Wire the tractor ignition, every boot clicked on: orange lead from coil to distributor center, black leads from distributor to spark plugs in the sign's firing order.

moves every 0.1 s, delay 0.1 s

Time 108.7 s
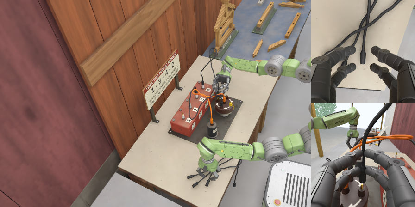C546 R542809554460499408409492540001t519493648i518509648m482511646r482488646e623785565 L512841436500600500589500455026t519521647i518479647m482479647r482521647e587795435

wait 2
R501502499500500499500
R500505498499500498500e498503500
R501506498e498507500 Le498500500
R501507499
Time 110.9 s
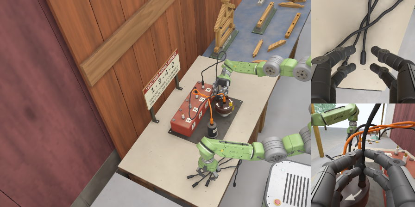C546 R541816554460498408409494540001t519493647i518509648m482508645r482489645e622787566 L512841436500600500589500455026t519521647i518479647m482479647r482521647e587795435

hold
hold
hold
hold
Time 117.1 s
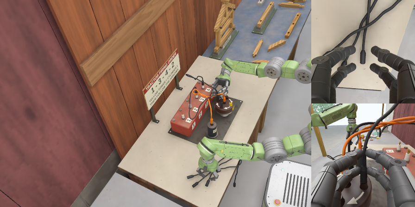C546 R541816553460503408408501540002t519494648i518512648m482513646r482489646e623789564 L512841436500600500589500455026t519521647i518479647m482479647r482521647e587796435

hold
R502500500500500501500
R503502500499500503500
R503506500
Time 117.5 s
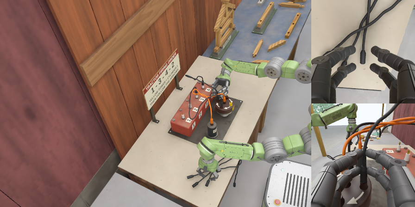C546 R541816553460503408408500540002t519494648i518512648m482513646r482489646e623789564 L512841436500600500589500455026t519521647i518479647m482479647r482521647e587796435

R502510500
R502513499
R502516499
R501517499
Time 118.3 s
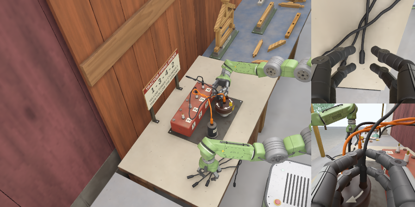C546 R541817553460501408408498540002t519494648i518512648m482512646r482488646e621788566 L512841436500600500589500455026t519521647i518479647m482479647r482521647e587796435

R502495499
R502495499
hold
hold
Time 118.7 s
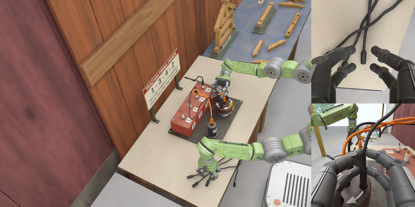C546 R541816553460502408408499540002t519494648i518512648m482512646r482488646e623789564 L511841436500600500589500455026t519521647i518479647m482479647r482521647e587796435

hold
hold
hold
hold
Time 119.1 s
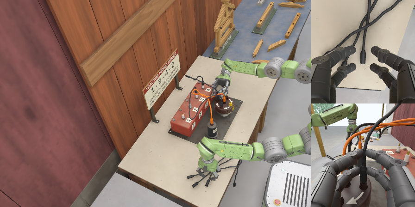C546 R541816553460502408408499540002t519494648i518512648m482512646r482488646e623789564 L512841436500600500589500455026t519521647i518479647m482479647r482521647e587796435

hold
hold
R502494499e498491501 Le499495500
R502489499
R502488500
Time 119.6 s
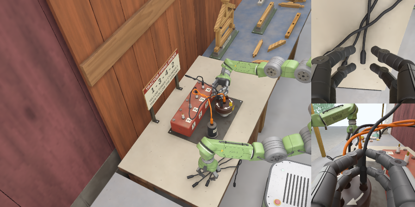C546 R541814553460502408408499540002t519494648i518512648m482512646r482488646e623788564 L512841436500600500589500455026t519521647i518479647m482479647r482521647e587795435

R503491499
R502491499
R501493500
R501496500
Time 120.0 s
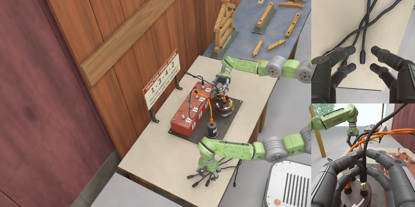C546 R541810553460502408408499540002t519494648i518512648m482512646r482488646e624786564 L512841436500600500589500455026t519521647i518479647m482479647r482521647e587795435

hold
hold
hold
hold
R501502499501500502500
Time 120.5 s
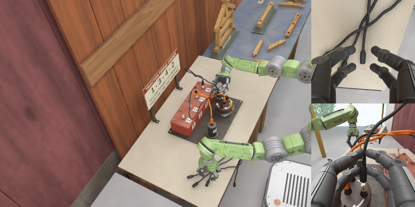C546 R541810553460502408408499540002t519494648i518512648m482512646r482488646e624786563 L512841436500600500589500455026t519521647i518479647m482479647r482521647e587795435

R501505500501500503500
R502506500
R502507500
R502507499
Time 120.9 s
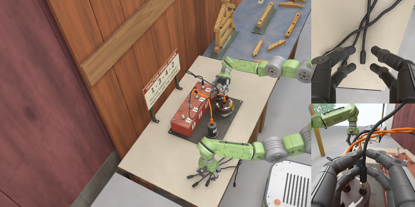C546 R541812553460501408408496540002t519494648i518512648m482512646r482488646e623787564 L512841436500600500589500455026t519521647i518479647m482479647r482521647e587795435

R501507499
R501508499
R502509500
R502511500
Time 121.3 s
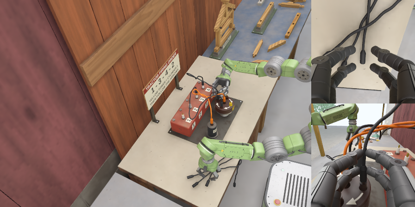C546 R541816553460501408408496540002t519494648i518512648m482512646r482488646e622787565 L512841436500600500589500455026t519521647i518479647m482479647r482521647e587795435

R502512499501500500500
R502514499
R502518500
R502518500e500509501 Le499499500
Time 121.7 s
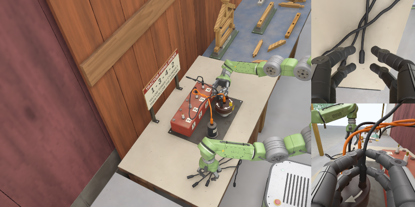C546 R541817553460501409409494540002t519494648i518512648m482511646r482488646e621787566 L513841436500600500589500455026t519521647i518479647m482479647r482521647e587795435

hold
R502512500
R502507500
R502506500
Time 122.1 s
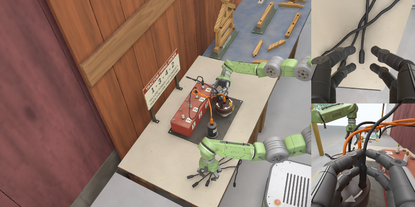C546 R541817553460501408409495540002t519494648i518512648m482511646r482488647e621788566 L512841436500600500589500455026t519521647i518479647m482479647r482521647e587794435

hold
hold
hold
hold
R502501500
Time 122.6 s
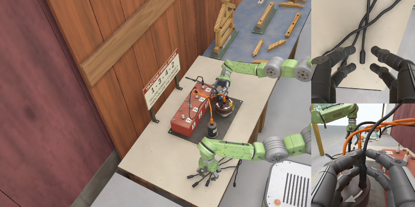C546 R541817553460501408408495540002t519494648i518512648m482511646r482488647e621789565 L512841436500600500589500455026t519521647i518479647m482479647r482521647e587794435

R502496500
R502496500
hold
hold
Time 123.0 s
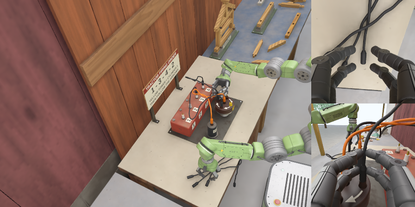C546 R541817553460502408408496540002t519494648i518512648m482511646r482488647e623789564 L511841436500600500589500455026t519521647i518479647m482479647r482521647e587794435

hold
hold
R502499500t500531479i500456470 L503506498500505500500i500501500r500499500
R502501500t500522486i500466480m500471484r500531483 L504512496500510500500t500496499i500506498m500506498r500494498
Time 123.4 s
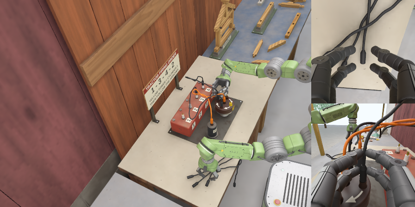C546 R541817553460502408408496540002t519494648i518512648m482512646r482488647e623789564 L512841436500600500589500454026t519521647i518479647m482479647r482521647e587794435

Rt500502495i500488493m500491495r500510494 L504514495500511500500t500498500i500502500m500502500r500498500
Rt500489498i500505498m500506500r500495499 L503514496500510501500t500496499i500506499m500506499r500494499
R502502500t500487499i500509499m500508501r500493500 L502517498500506501500t500501501i500498501m500498501r500501501
R502502500t499487500i500512500m500508501r500493500 L502519499500502500500m500498501
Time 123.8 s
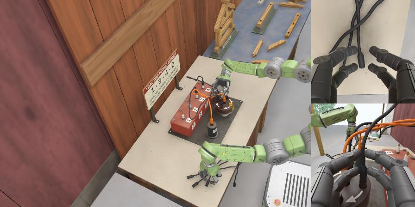C546 R541817553460502408408496540008t519488646i518512645m482514646r482485646e623789564 L513848434500600500581500441018t519518646i518484646m482483646r482517646e589798434

R502498501t500495501i500508501r500495501 L501515500
R503496503i500502500m500501500 L501508500t500497500i500502500m500502500r500497500
R505495507r500500501 L501503500t500494500i500505500m500505500r500495500
R506494511t500501500r500501500
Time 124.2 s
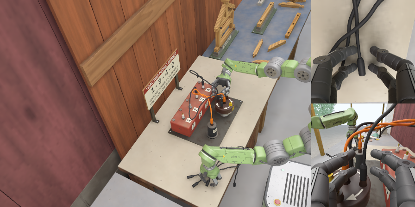C546 R542816555460502408408496540025t519480647i518521646m482520647r482480647e623789565 L513853434500600500580500440020t519518647i518482646m482482647r482517647e590801434

R507494518 Lt500494500i500504500m500505500r500495500
R510495525 Lt500494500i500504500m500505500r500495500
R516493531500501500500 Lt500494500i500504500m500501500r500499500
R523491534500503499500e514496515 Lt500494500i500504501
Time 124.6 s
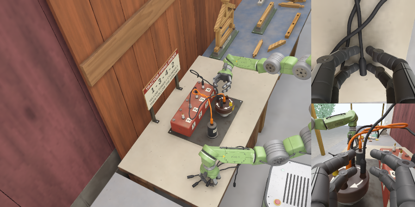C546 R546814564460502408409496540024t519480647i518520646m482520647r482480647e623786570 L513853434500600500580500440007t519510647i518487646m482486647r482514647e589801434

R530488531501507498500e529511503 Lt500494499i500505500m500499499
R537486526502511497500e540518491 Lt500494500i500505500e499504500
R541485521502514496500 Lt500494499i500506499
R541486517501515496500 Lt500493499i500502499
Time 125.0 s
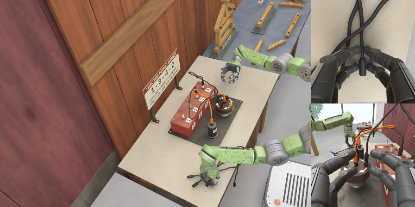C546 R560809577448506415415498552024t519480647i518520646m482520647r482480647e635789571 L513853434500600500580500440002t519507648i518489648m482485647r482514647e589801434

R539488513501515497500 Lt500494496i500509496m500507498r500492497
R537490511502516498500 Lt500489494i500516493m500513495r500486494
R535490509502515498500 Lt500486493i500522490m500518493r500482492
R533491506502514498500
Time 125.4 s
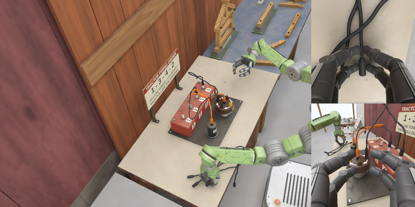C546 R577804583429511431430500572024t519480647i518520646m482520647r482480647e653796559 L513853434500600500580500440002t519506647i518489647m482486646r482512646e589801434

R528493503501512499500
R521495501501509500500
R511497500501505499500 Lt500486493
hold
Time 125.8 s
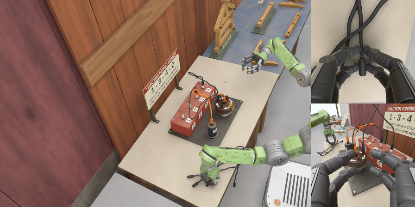C546 R588801585418514444444500583024t519480647i518520646m482520647r482480647e663798548 L513853434500600501580500440001t519506647i518489647m482486646r482512646e589801434

R500500500
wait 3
R500500499
hold
R500500499
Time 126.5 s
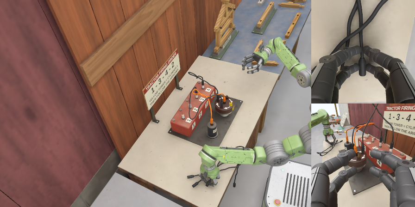C546 R588802585418515444444500583024t519480647i518520646m482520647r482480647e663798547 L513853434500600500580500440001t519506647i518489647m482486646r482512646e589801434

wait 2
R489502499499495501500
R477506498498490502500
R468508496498487502500
R464510493499485502500
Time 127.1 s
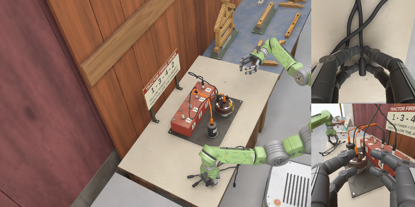C546 R583803585423512438437500578024t519480647i518520646m482520647r482480647e660798552 L513853434500600501580500440001t519506647i518489647m482486646r482512646e589801434

R462509489498484502500
R461509485498484502500
R460510482498485502500
R461511479498485502500
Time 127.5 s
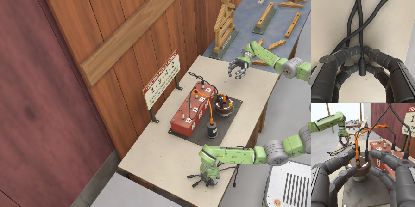C546 R566807580440507420420500560024t519480647i518520646m482520647r482480647e645792566 L513853434500600500580500440001t519506647i518489647m482486646r482512646e589801434

R462510475498487501500
R465509471498489501500e459486508 Le500500500
R474508469499494501500
R482506470500498500500
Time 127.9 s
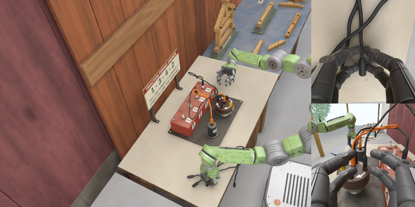C546 R550812570458502409409500542024t519480647i518520646m482520647r482480647e625784574 L513853434500600500580500440001t519506647i518489647m482486646r482512646e589801434

R489504474
R494503479
R497501488
hold
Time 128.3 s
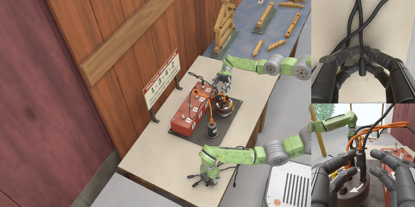C546 R543814559460502408408500540024t519480647i518520646m482520647r482480647e623788568 L513853434500600501580500440001t519506647i518489647m482486646r482512646e589801434

hold
hold
R500501496499500500500
R499502493497500500500
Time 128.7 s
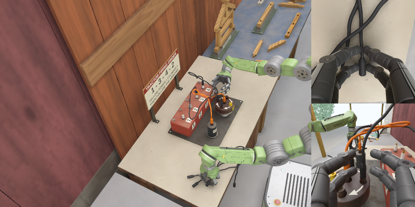C546 R543814558460502409409500540024t519480647i518520646m482520647r482480647e623788567 L513853434500600500580500440001t519506647i518489647m482486646r482512646e589801434

R498503491496500500500
R497503492497500500500
R498502493
R499502494
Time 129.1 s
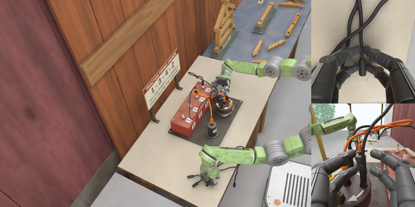C546 R541816555460497408408502540024t519480647i518520646m482520647r482480647e622789566 L513853434500600501580500440001t519506647i518489647m482486646r482512646e589801434

hold
hold
Rt500503500i500498501m500497500r500503500
Rt500505500i500496501m500495500r500505500
Rt500505500m500495500r500505500
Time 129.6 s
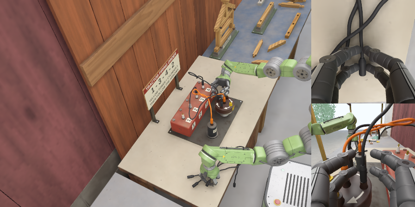C546 R541816554460497408408502540023t519481647i518520646m482519647r482481647e622789565 L513853434500600501580500440001t519506647i518489647m482486646r482512646e589801434

Rt500505500i500494500m500495500r500505500
Rt500505500i500494500m500495500r500505500
Rt500505500i500494500m500495500r500501500
Rt500505500i500494500m500500499
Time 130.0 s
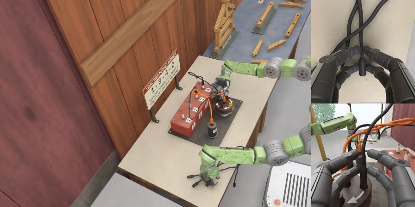C546 R541816554460497408408502540011t519487647i518514647m482514647r482486647e622789565 L513853434500600501580500440001t519506647i518489647m482486646r482512646e589801434

Rt500505500i500494499m500500499
Rt500505500i500494499
Rt500506500i500493500
Rt500506499i500493499
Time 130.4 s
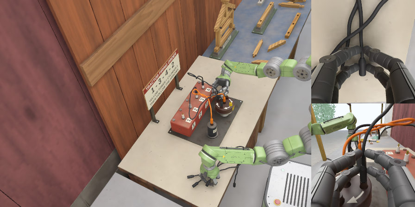C546 R541816554460497408408502540002t519492647i518510647m482514647r482485647e622789565 L513853434500600501580500440001t519506647i518489647m482486646r482512646e589801434

Rt500507499i500491499
Rt500510496i500486494m500491497r500511497
Rt500521488i500471483m500475488r500526487
Rt500531480i500458470m500462477r500539476
